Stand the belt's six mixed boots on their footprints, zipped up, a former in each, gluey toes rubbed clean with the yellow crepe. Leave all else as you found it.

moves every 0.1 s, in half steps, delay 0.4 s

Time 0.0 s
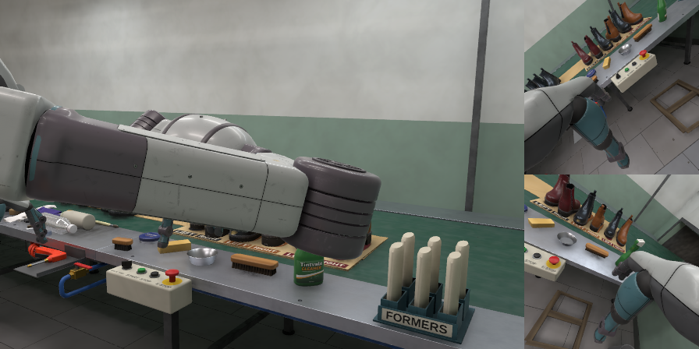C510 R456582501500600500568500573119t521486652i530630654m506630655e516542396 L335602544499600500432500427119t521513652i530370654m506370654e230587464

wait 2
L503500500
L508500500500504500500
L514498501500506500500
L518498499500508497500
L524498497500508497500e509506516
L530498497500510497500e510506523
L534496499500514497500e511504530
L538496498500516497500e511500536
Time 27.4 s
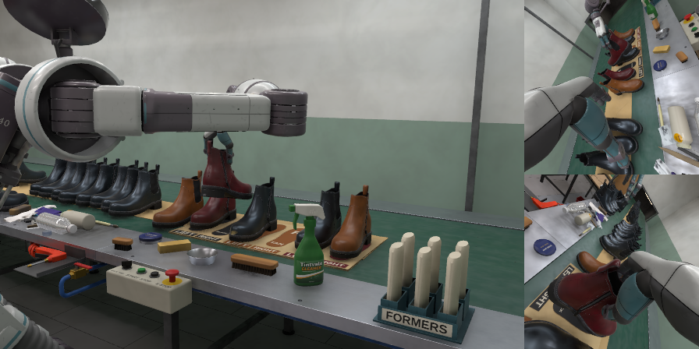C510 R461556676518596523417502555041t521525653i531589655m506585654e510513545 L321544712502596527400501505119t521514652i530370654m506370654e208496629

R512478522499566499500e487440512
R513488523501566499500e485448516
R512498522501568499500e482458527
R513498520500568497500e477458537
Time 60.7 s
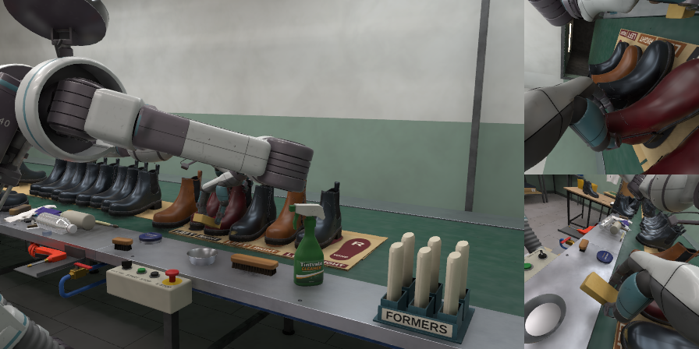C510 R459607629488598482416499555033t521531653i530584654m506584654e511546517 L476587692537576554417500556053t519482653i529409654m505408654e326552702

R505510509 L563502453
L548500464
L534498475
L522500483
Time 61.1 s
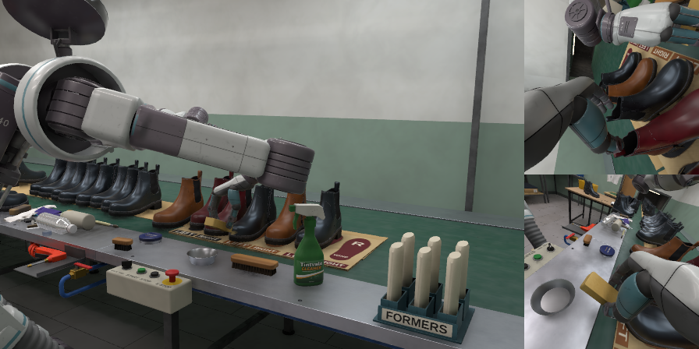C510 R466610628487597481416499555033t522531653i530584654m506584654e510547516 L484573681536576553417500556074t521490653i529396654m506395654e340549702

hold
L503502497
hold
R500500500
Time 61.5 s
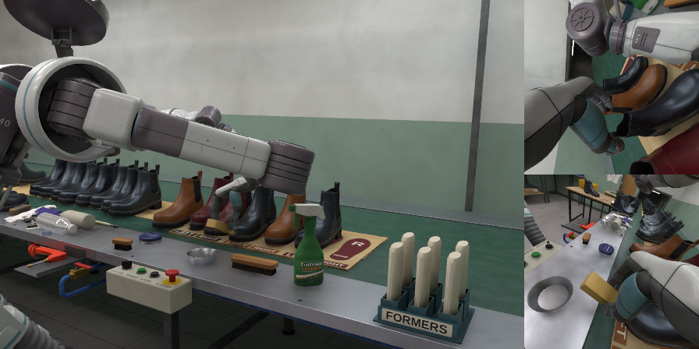C510 R466611628487597481416500554033t522531653i530584654m506584654e510547517 L493573674536576553417500556075t521490653i529395654m506394654e349550699

hold
hold
R499500499
hold
R499498499
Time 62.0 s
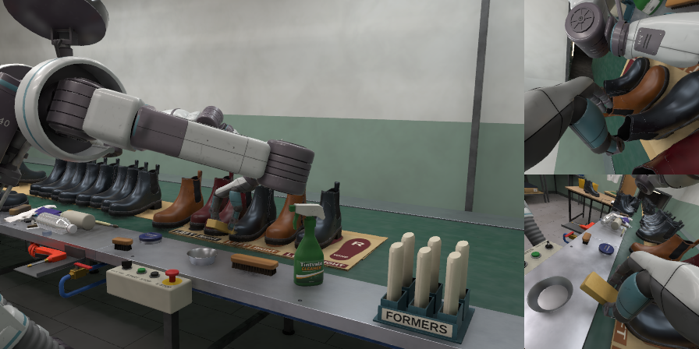C510 R466611628487597481416500554033t522531653i530584654m506584654e510547517 L494573674536576553417500556075t521490653i529395654m506394654e350550699

hold
hold
hold
R507504507 L504526507t500495500i501504500m500503500
R512508516501500499500 L508554515t500492500i501508500m500507500
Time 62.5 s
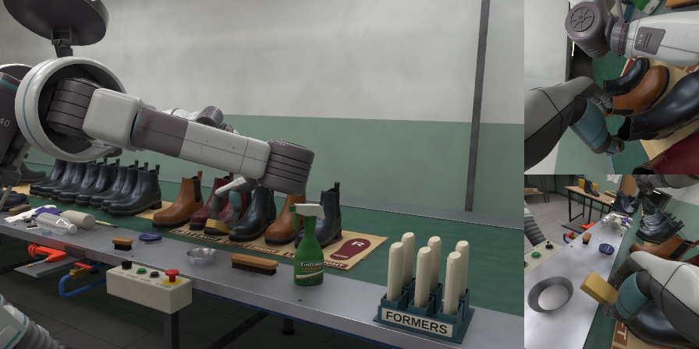C510 R466610628487597481416500554033t522531653i530584654m506584654e510547517 L494573674536576553417500556075t521490653i529395654m506394654e350550699

R511508515 L512582519t500489500i500511500m500510500
L513586520501500499500t500488500i500511500m500511500
L510582520t500490500i500511500m500511500e492534488
L509564516t500491500i500511500m500511500e495524491
L505544512t500491500i500499500m500505500e497516494
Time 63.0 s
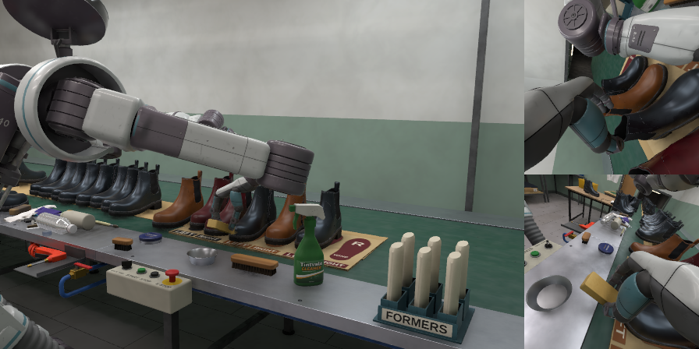C510 R467612630488598482416500555033t522531653i530584654m506584654e510548518 L495580675536576553417500556065t521485653i530400654m506399654e349555698

L501534507t500502500i500501500m501500500e496514496
L501522507t502489497i500509498m500504498e497508497
L501512504t503477494i500519496m500510497e499504499
Lt504467491i500525494m500512497e497502500
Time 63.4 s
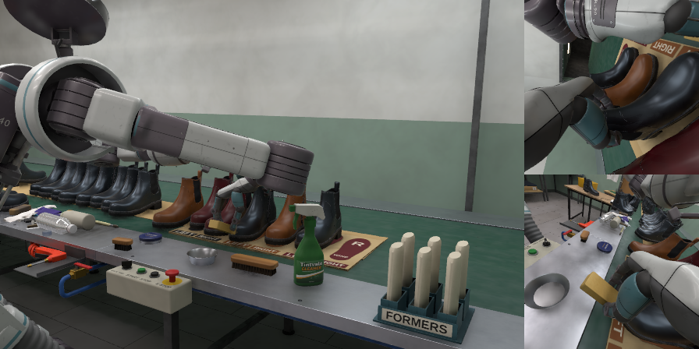C510 R468612630488598482416500555033t522531653i530584654m506584654e510548518 L498595679537576554417500556043t521475653i530411655m506411655e349560696

Lm501512497
R499500501 Lt504467491
L498510504
L498518504
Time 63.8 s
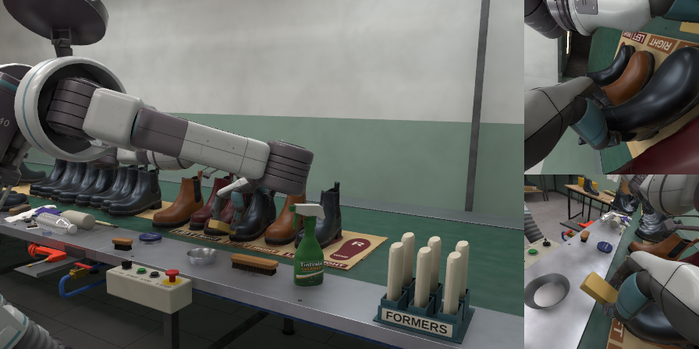C510 R468612630488598482416500555033t522531653i530584654m506584654e510548518 L498598679537576554418500557043t521474653i530410655m506411654e349561695

L498524504
L498528504
L498528504
hold
hold
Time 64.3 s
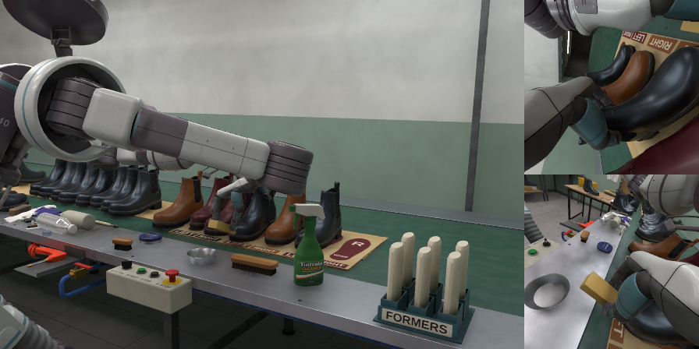C510 R467612630488598482416500554033t522531653i530584654m506584654e510548518 L498598679538575554417501556043t520474653i530410655m506411654e348562695

R505504506
R511508515499498501500
R515512519
R516512521500498500500
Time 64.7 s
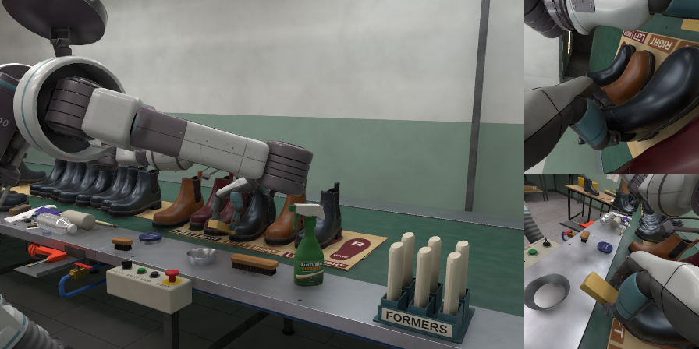C510 R467612630488598482416500554033t522531653i530584654m506584654e510548518 L498598679538575554417501556043t520474653i530410654m506411654e348562695

R508510520500498500500
R495506521
R486504521
R489504515
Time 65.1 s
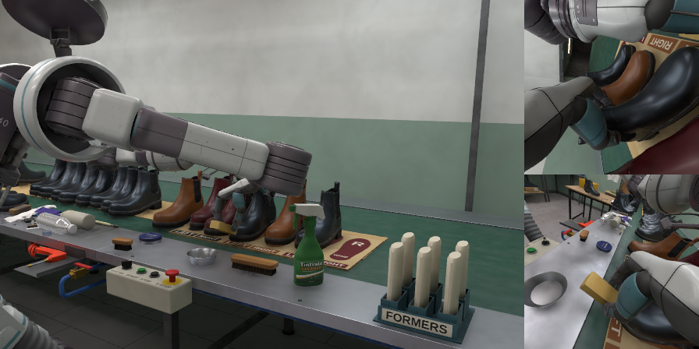C510 R469613633488598482416499554033t522531653i530584654m506584654e509549521 L498598679538575554417502556043t520474653i530410654m506411654e348562695

R498504507t505531490m500487495
R510504499
R523502493
R532502487
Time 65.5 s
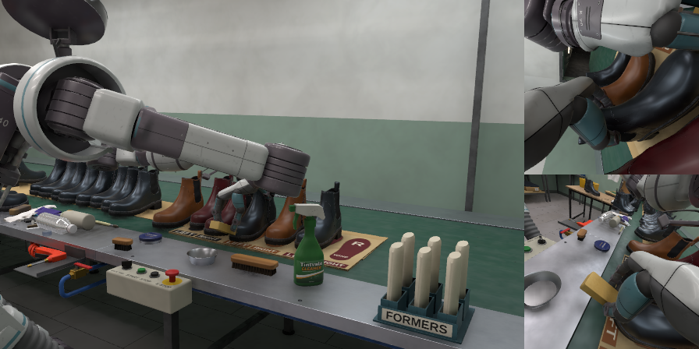C510 R467614636488598482415499553033t522531653i530584654m506584654e509551525 L498598679538575554417502556043t520474653i530410655m506411654e348562695

R535504487
R530504489
hold
R505504506
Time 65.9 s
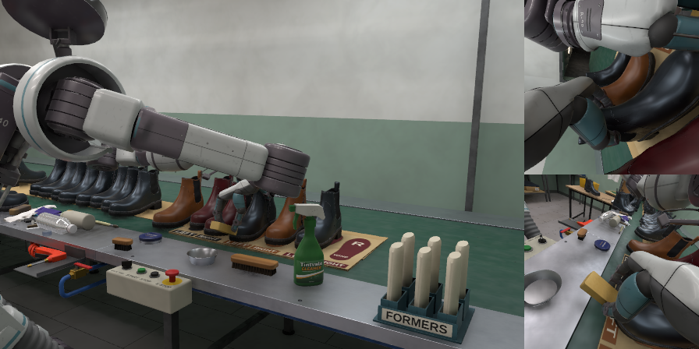C510 R470614635488598482415499553033t523531653i530584655m506583654e509551523 L498598679538575554417502556043t520474653i530410655m506411654e348562695

R489504515
R479502522
R475502526t500532490m500489496
R475502523
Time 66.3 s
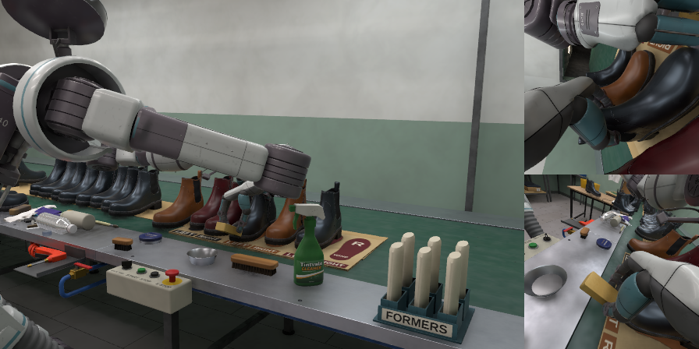C510 R473614633488598482415499552033t523531653i531584655m506583654e509551522 L498598679538575554417502556043t520474653i530410655m506411654e348562695

hold
R506502503
R522502494
R532504487
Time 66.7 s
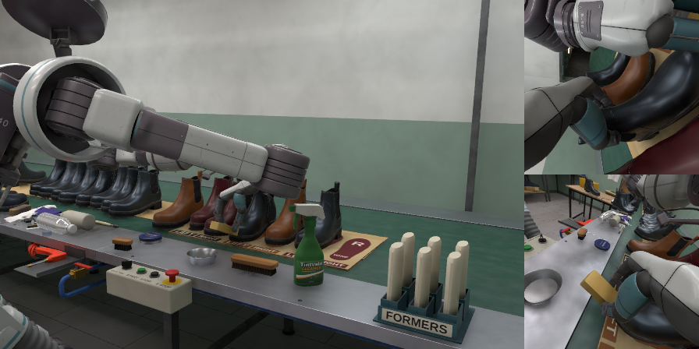C510 R468614636488598481415500553032t526530653i530584654m506581654e508552525 L498598679538575554417502556043t519474653i530410654m506411654e348562695

R536504486
R535504487
hold
R507506505
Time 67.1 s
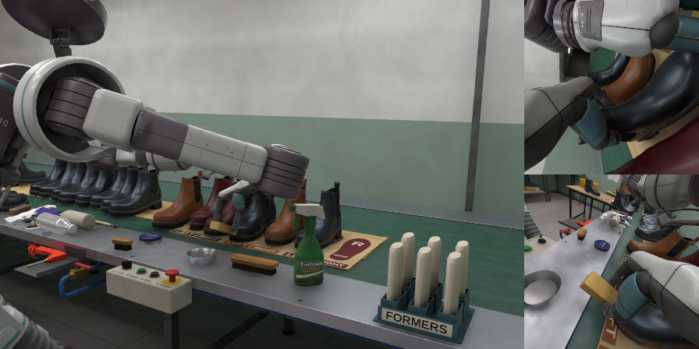C510 R470614635488598482415499552033t522531653i531584654m506584654e508552524 L498598679538575554417502556043t520474653i530410655m506411654e348562695

R492504515
R481504520
R476504524
R476504522t499532490
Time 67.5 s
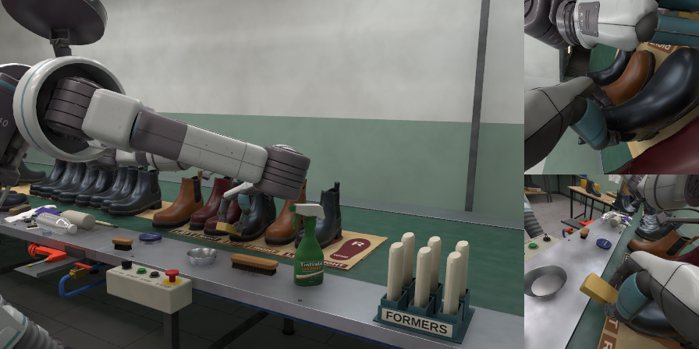C510 R472614633487598482415499552033t521531653i531584654m506585654e509552522 L498598679538575554417502556043t519474653i530410655m506411654e348562695

hold
R506502503
R522502494
R532504487
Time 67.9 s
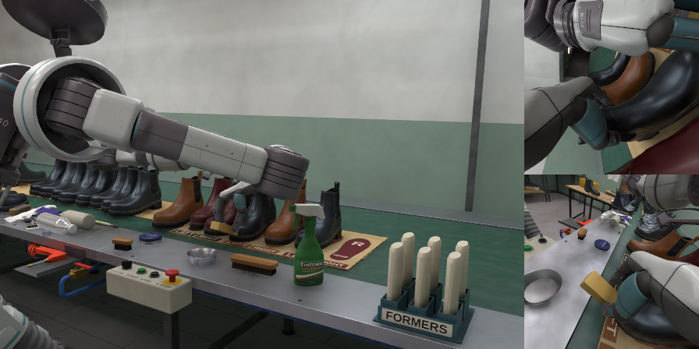C510 R468614636488598481415500553032t525530653i530584654m506582654e508553525 L498598679538575554417502556043t519474653i530410655m506411654e348562695

R536504486
R535504487
hold
R505506506
